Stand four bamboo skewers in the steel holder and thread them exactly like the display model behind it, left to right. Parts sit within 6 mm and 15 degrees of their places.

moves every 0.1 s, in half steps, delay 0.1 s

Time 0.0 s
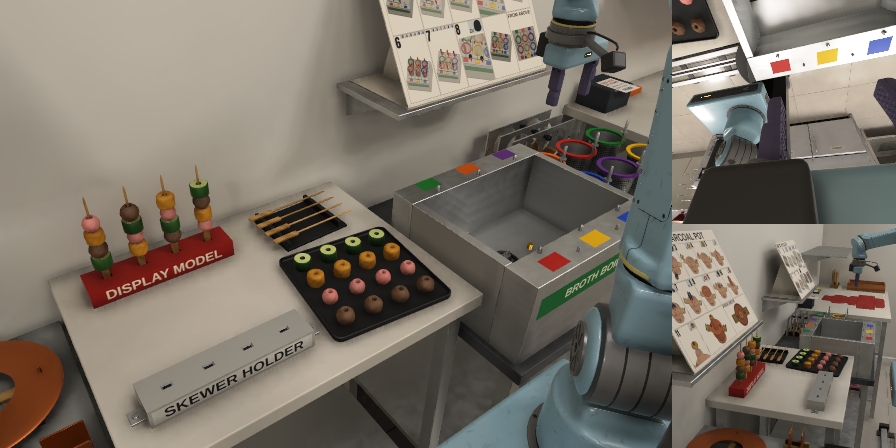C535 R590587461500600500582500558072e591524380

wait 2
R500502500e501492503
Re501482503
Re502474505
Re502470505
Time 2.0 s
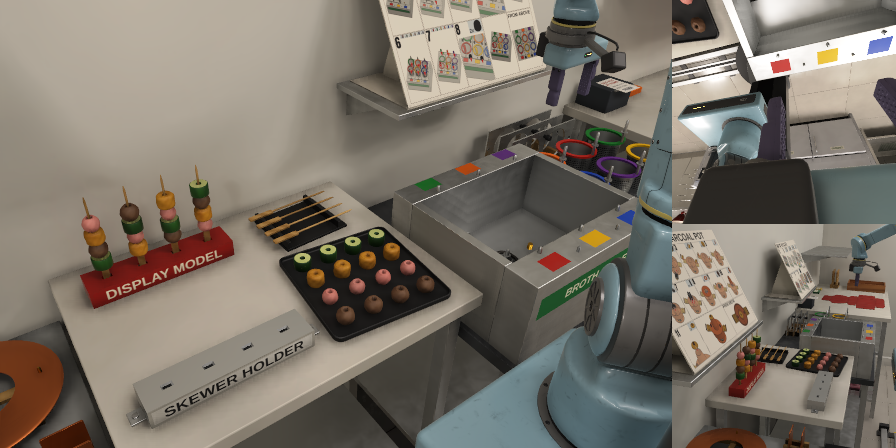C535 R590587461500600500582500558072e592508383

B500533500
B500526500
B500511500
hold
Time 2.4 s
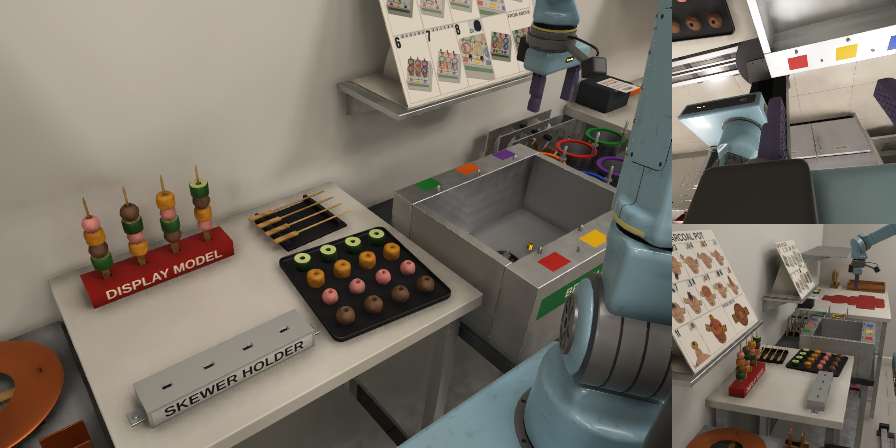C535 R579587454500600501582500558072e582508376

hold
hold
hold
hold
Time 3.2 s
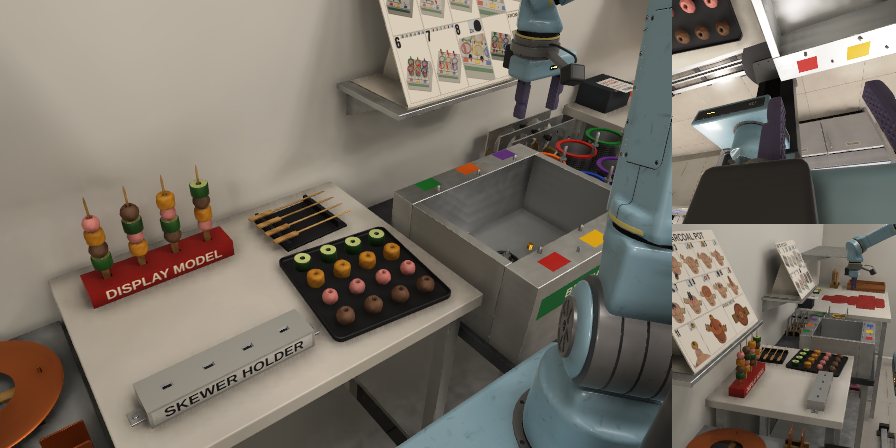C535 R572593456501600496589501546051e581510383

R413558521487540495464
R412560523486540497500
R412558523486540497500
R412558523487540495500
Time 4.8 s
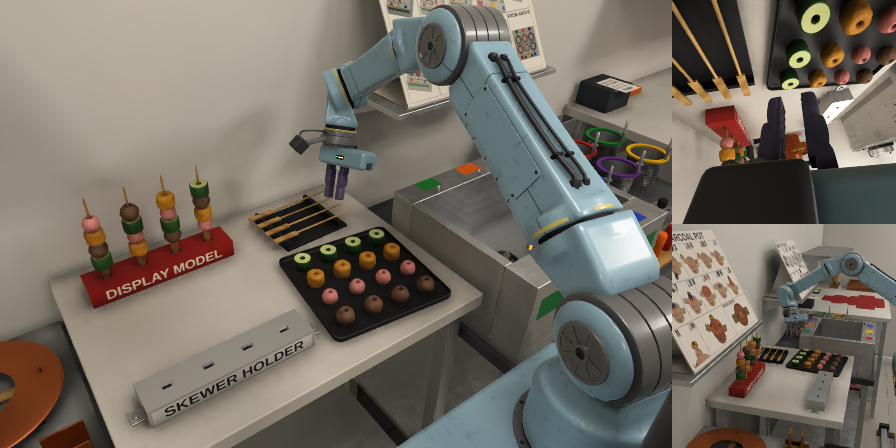C535 R494645476485591460574484435015e540561434

R427548522490534497500
R446532516494524499500
R472516510497514501500
hold
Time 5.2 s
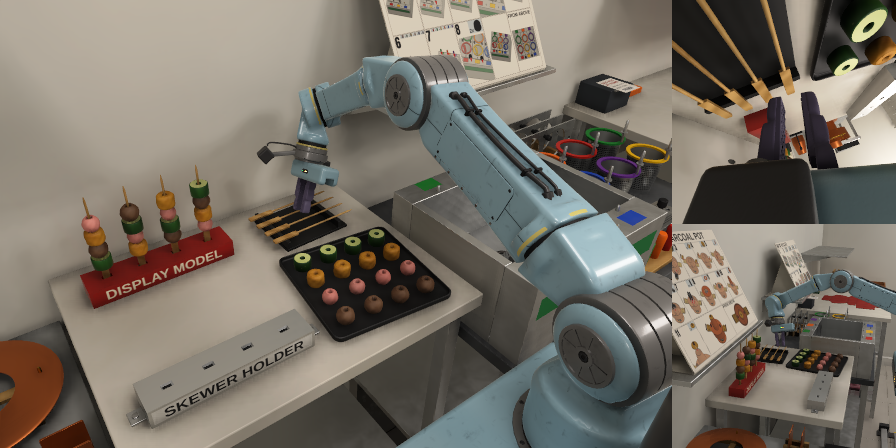C535 R482653479479589458560478423015e533575437

hold
hold
hold
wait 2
R502500501
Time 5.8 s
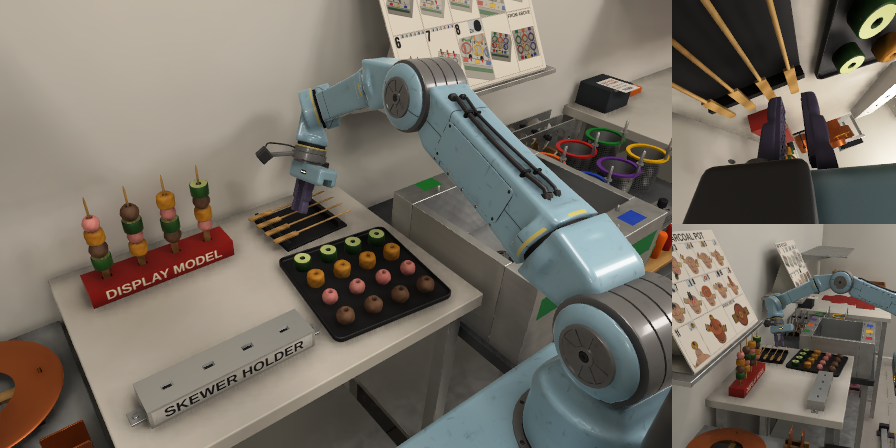C535 R482653479478589459560479423015e533575437

hold
hold
hold
R503512499
R506526497
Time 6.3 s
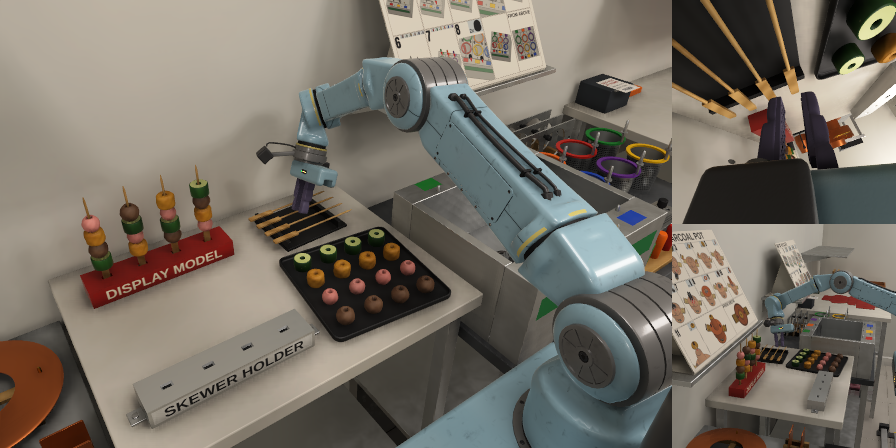C535 R482653479478589459560479423015e533575437

R508538493e509512509
R509542491
R509538491
R507530490
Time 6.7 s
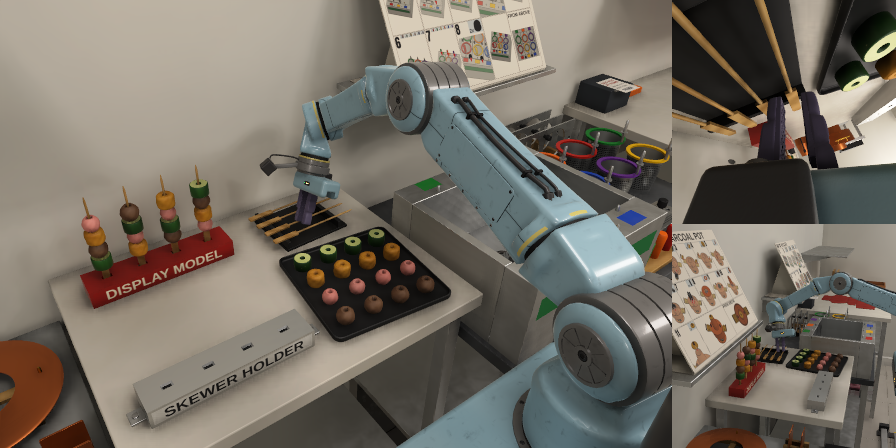C535 R484661478478589459560479423015e535577439

R506514494
hold
hold
R500500500498502499485
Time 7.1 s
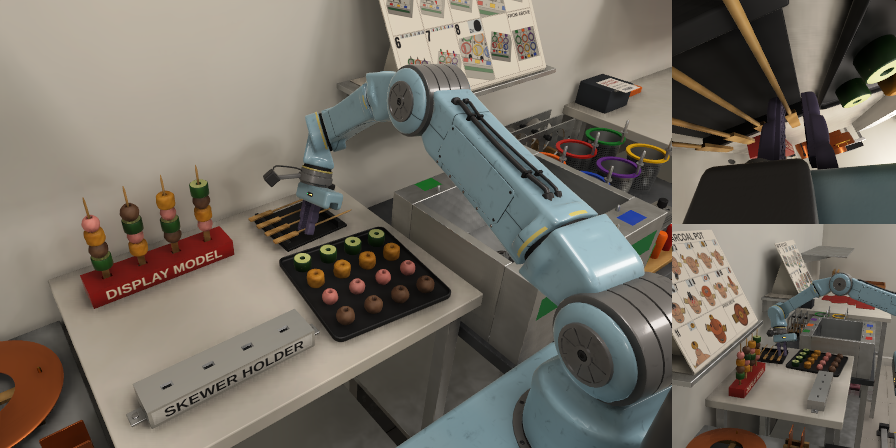C535 R485664477478589459560479423015e535577439

hold
R500500500500500500500
hold
hold
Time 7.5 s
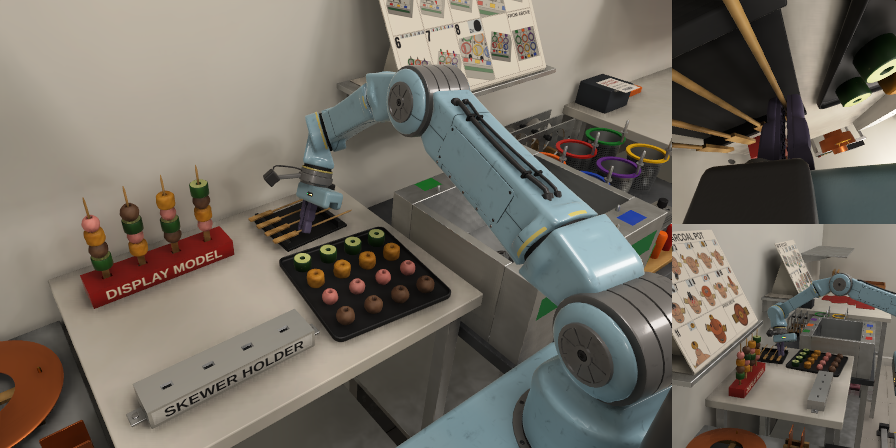C535 R485664477478588459559478423002e535578439

hold
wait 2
R501478498507498490500
R501454494514498478500
R494442469515506467500
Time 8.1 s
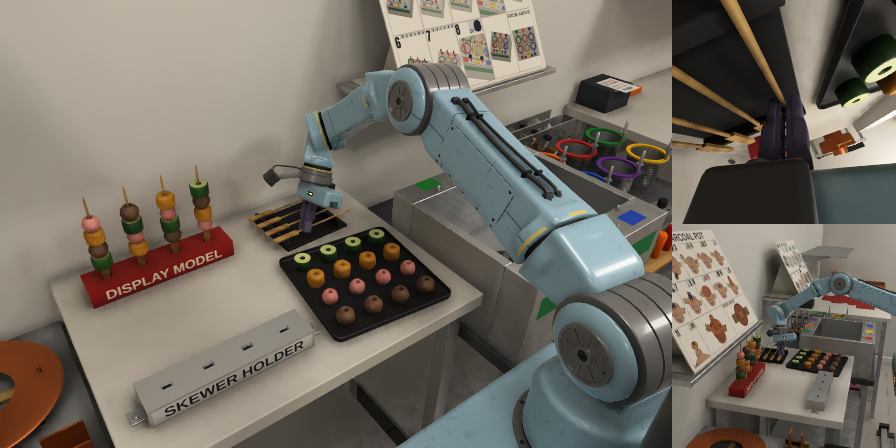C535 R485661477483591462559478422002e532572435

R491446445512516461500
R489458419507528463500
R485470401500538466500
R484478396497544469500
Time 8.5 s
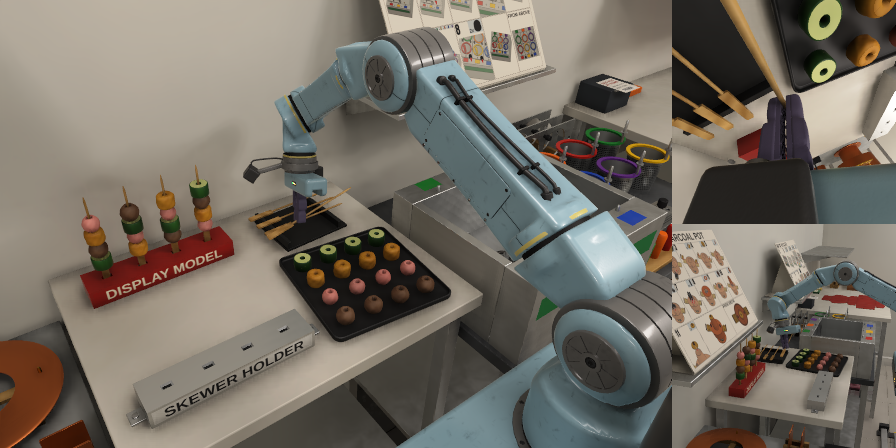C535 R483650463502595470539471413002e522557420

R482480395498544467500
R478482395498546467500
R473482394498548465500
R468482400497550464500
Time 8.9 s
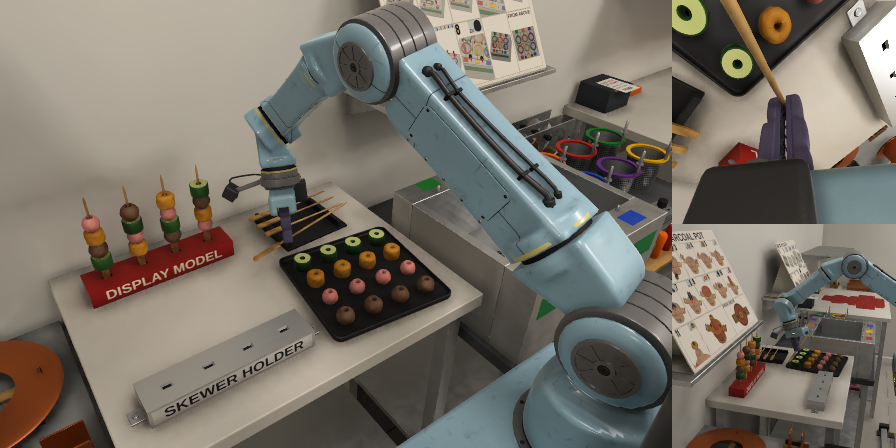C535 R479646443512593466505465406002e515551409

R460482401497552464500
R453484402496554461500
R449486406497554460500e460514451
R444488415497556460500
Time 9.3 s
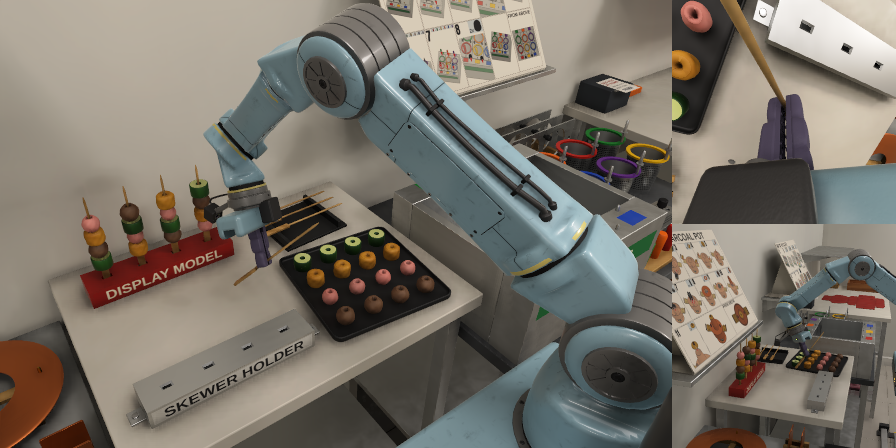C535 R471642422522588458460468414002e505550395

R439490419499556461500
R435490422499556461500
R435492426498554462500
R446492441497546469500e466534466
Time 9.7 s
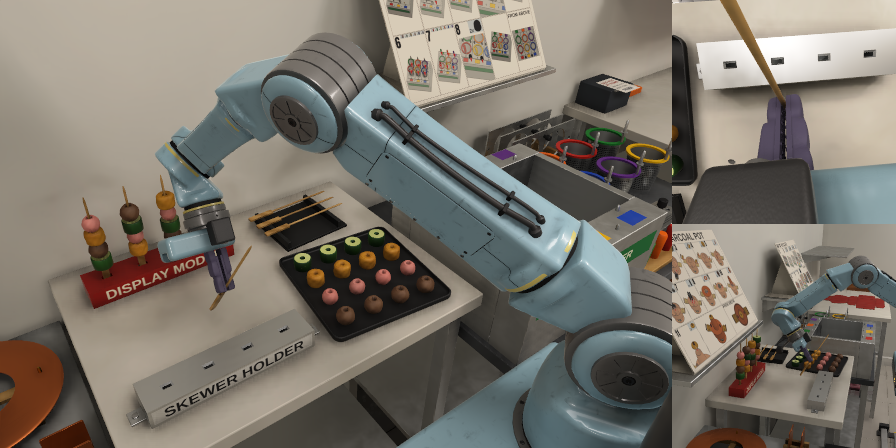C535 R458640403527580446422485439002e496556386

R459494457498534478500e471528466
R477498476499518488500
hold
hold
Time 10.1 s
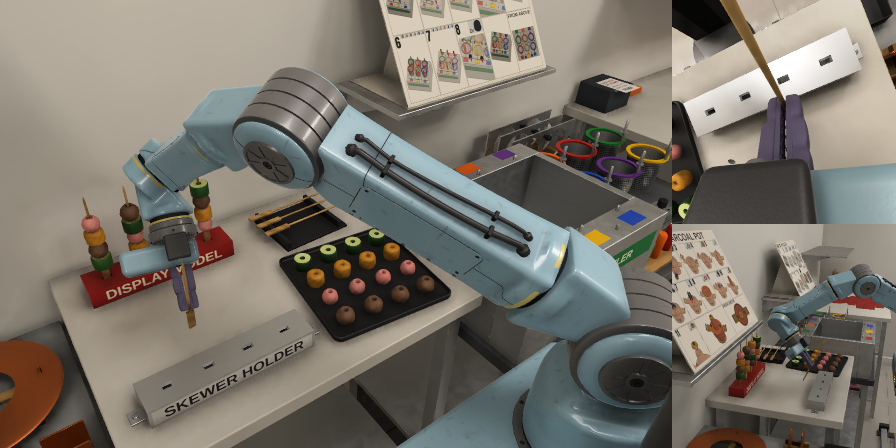C535 R449639393526575439408500461002e491561379

R502500501500500500500
R499500497498500499500
R495498488493500496500e492512498
R490498476485500494500e488524498
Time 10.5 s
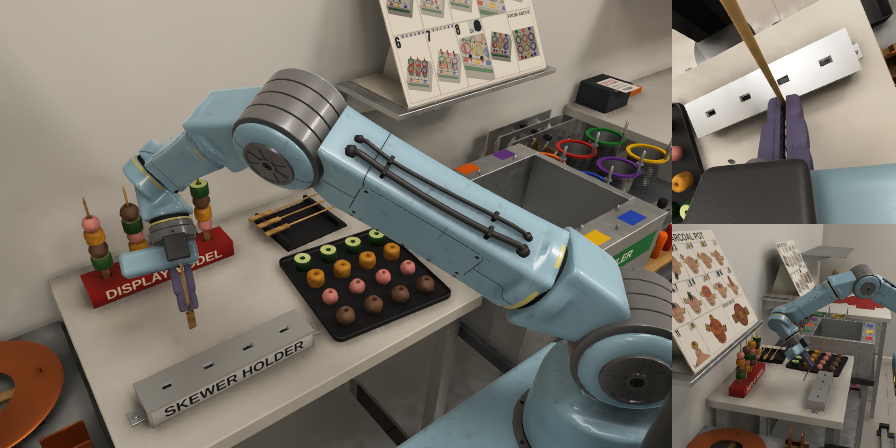C535 R449639393526574437408500462002e490563379

R485498460475500491500e487532507
R481498451468502487500
R478496447466502486500
R479498450468502487500
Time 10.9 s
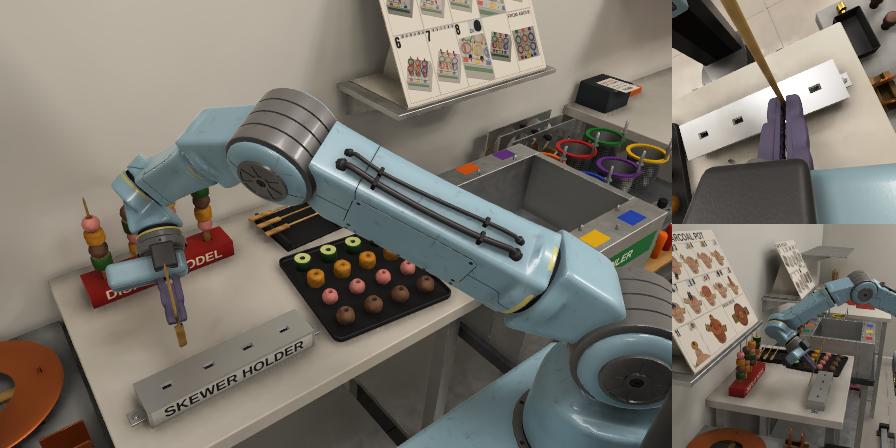C535 R446638385530561427407500462002e488568380

R484506462473500490500
R489516474481500494500
R493520487
R498522495
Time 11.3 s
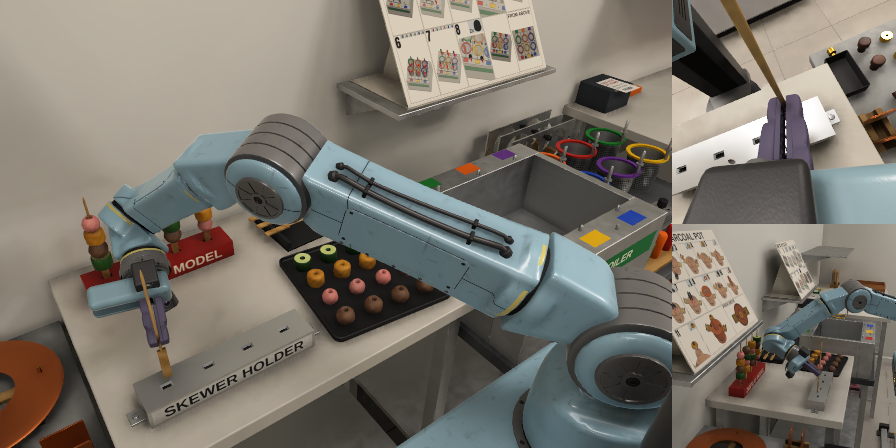C535 R442640376534542416407500462002e486578384

R500524500
R500528500
R500532500
R500532500
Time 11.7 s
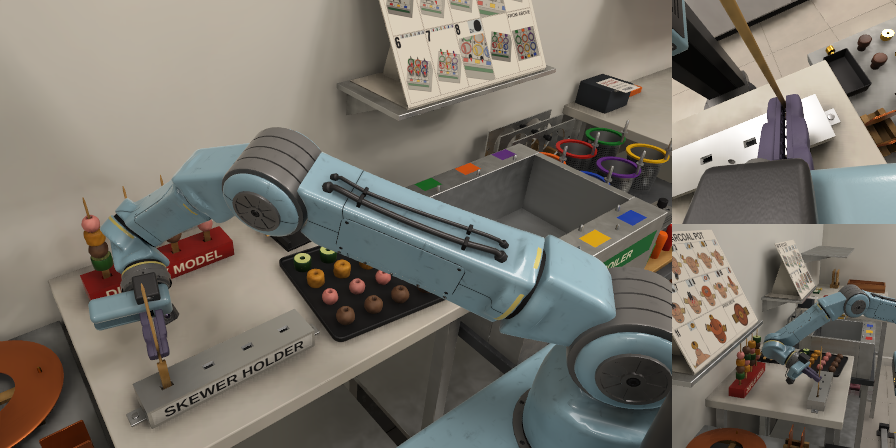C535 R442646376534542416407499463002e484582384

R500518500
R502506501
hold
hold
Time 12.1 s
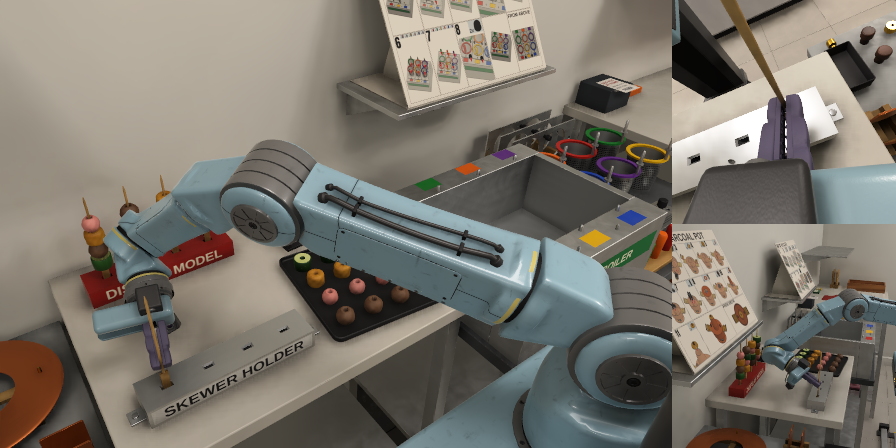C535 R442649376533542416407499463002e484583384

R500500500501500498510
R500500500501500498509
R500500500500500500500
hold
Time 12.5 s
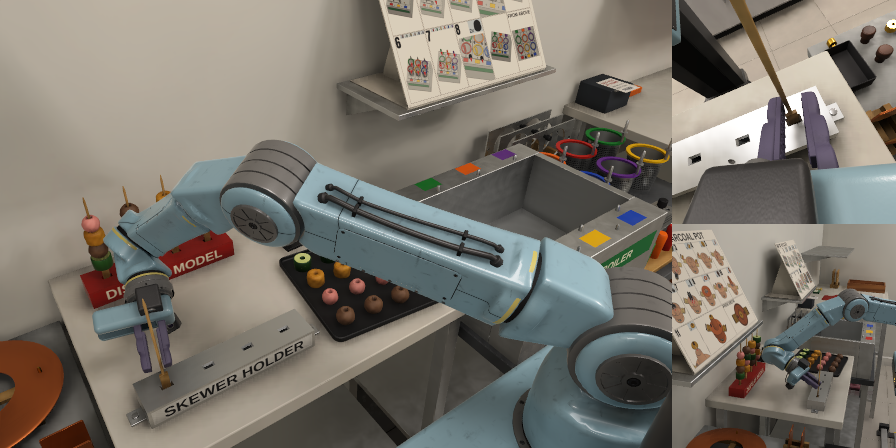C535 R442649376534542416407500463015e484584384

R501496507505500503500
R500490521515500506500
R497482535528500511500
R493472551546498520500
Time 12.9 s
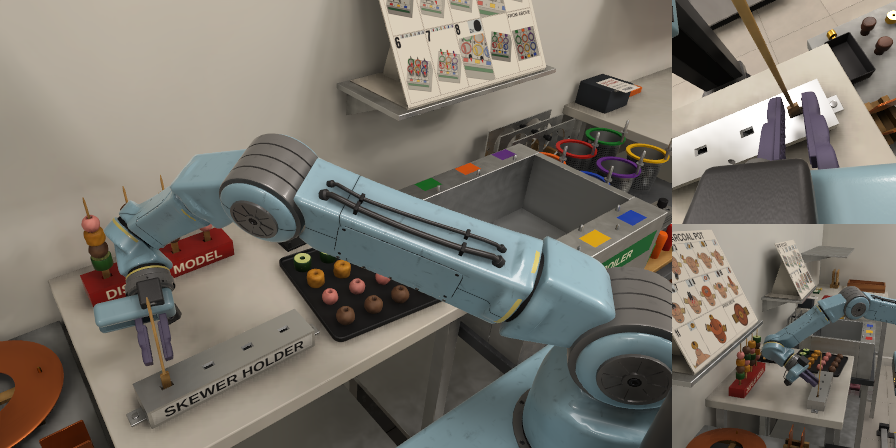C535 R442647380531553421407500463015e484579381

R506468565546490529500
R532472574533478536500
R556480585520466538500
R566480584511460538500
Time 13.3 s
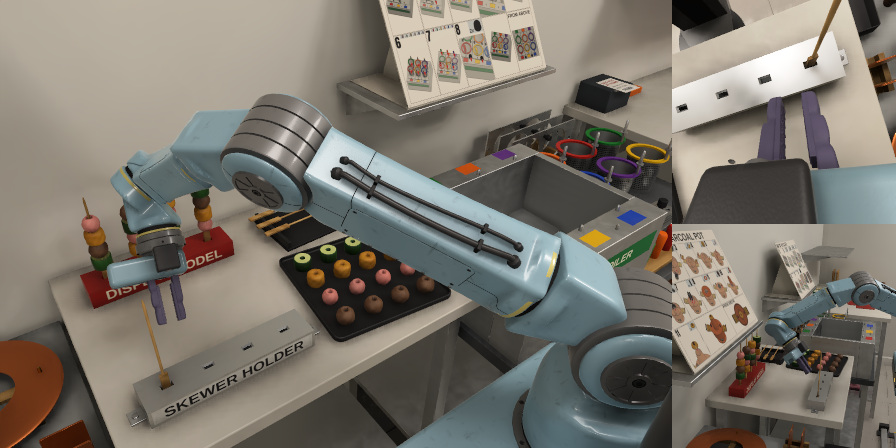C535 R446642394525576440413490452015e487567377

R570482581508458536500
R569484583508458536500
R566488584507456538500
R562492588507456538500
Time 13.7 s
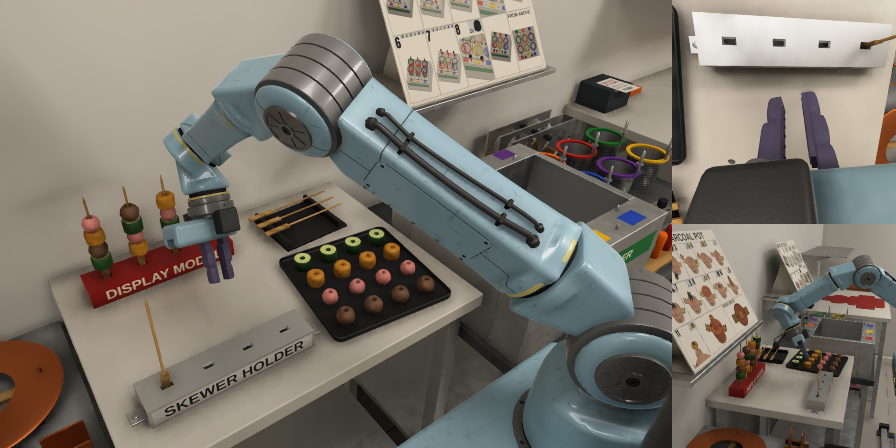C535 R462638415518587453442471424015e499552385

R554498593507456538500
R546504596507456538500
R540510602507454538500
R532516604507456538500
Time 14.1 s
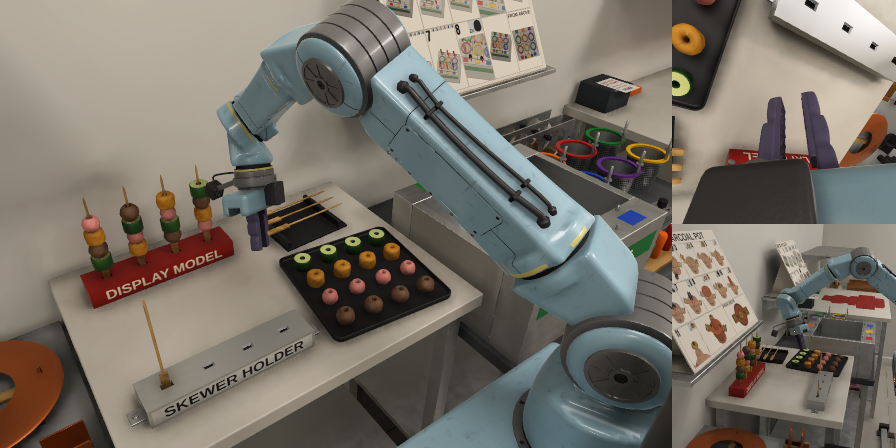C535 R472638433508592461475464410015e506548394

R523522604507456538500
R516528604507456538500
R510532603507460538500
R506536603507460538500
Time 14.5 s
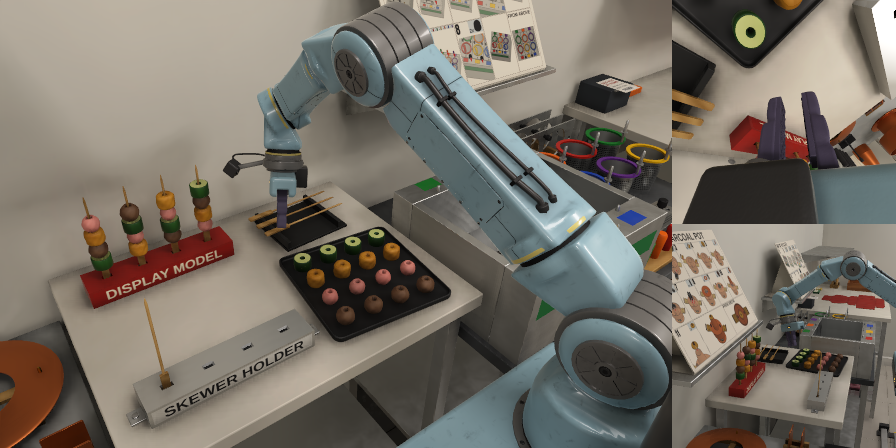C535 R477643456494594466516467407015e515552410

R502536601508460536500
R502536601506460535500
R503532590505464532500
R503526574504472527500
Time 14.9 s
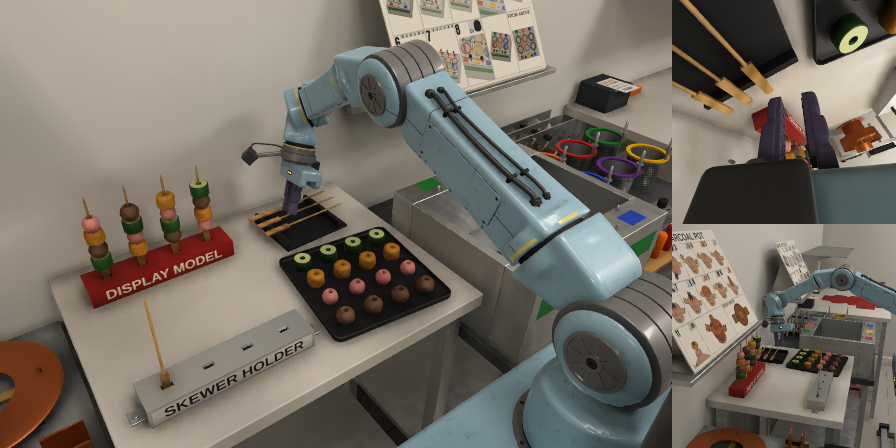C535 R478652480478591465553481418015e526573432

R501514544505482516500
R499508518
hold
R498500499
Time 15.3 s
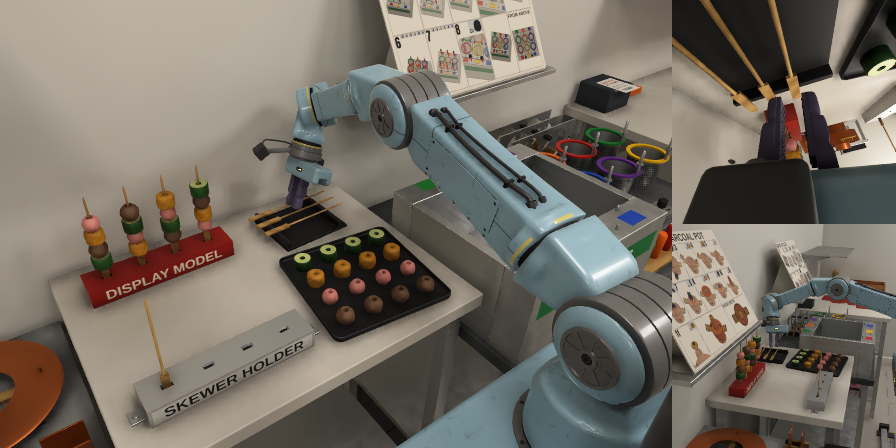C535 R478654485474590465561487422015e528580436

hold
R500500500499500502500
hold
hold
